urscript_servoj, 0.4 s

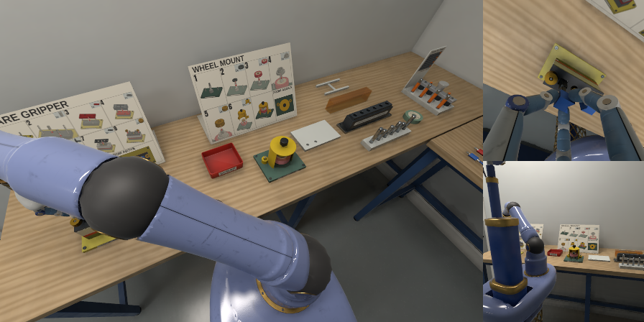R joints -71 42 -18 62 13 78 133, 330 503 148, -2 0 -100, 20 -98 0, 19, tips 0 -16 146, 15 9 146, -16 10 145. Torso joints 531. Base. Head -14 54. Camera 11 134 666, 57 -14 -81, -24 -97 0
servoj([-1.2359, 0.7391, -0.3140, 1.0856, 0.2316, 1.3593, 2.3216])
rq_move(221)
set_thumb([0.000, -0.016, 0.146])
set_index([0.015, 0.009, 0.146])
set_middle([-0.016, 0.010, 0.145])
set_torso([0.531])
set_base([0.000, 0.000, 0.0000])
set_head([-0.2456, 0.9431])

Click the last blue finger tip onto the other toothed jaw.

servoj([-1.2465, 0.7250, -0.3180, 1.1256, 0.2253, 1.3158, 2.3226])
rq_move(248)
set_thumb([0.000, -0.010, 0.142])
set_index([0.003, 0.005, 0.141])
set_middle([-0.006, 0.006, 0.141])
set_base([0.000, 0.000, 0.0001])
